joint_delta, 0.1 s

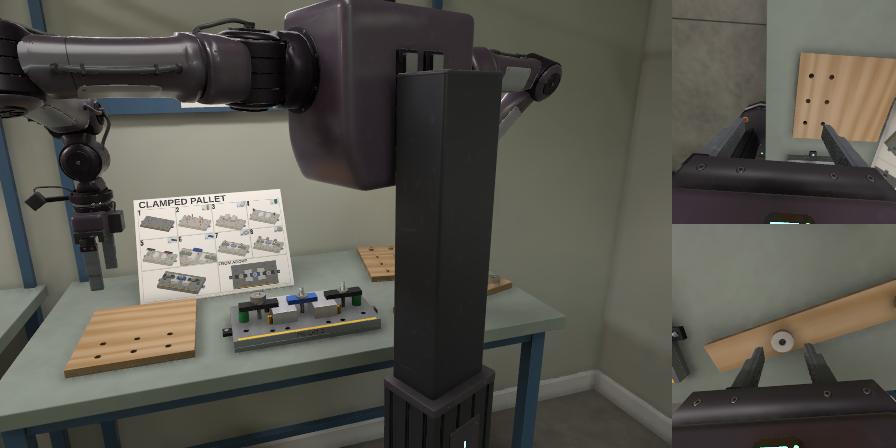R joints 61 96 -128 131 -28 -34 -56, 147 -333 79, 0 0 -100, -37 -93 0, 52. L joints 99 90 -112 117 -79 -6 2, 346 410 227, 0 0 -100, 91 -40 0, 102. Torso joints 921. Base. Camera -537 547 525, 76 -59 -27, -62 -79 -2

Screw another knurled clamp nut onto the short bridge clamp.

R488486502491512500420500 B500500500
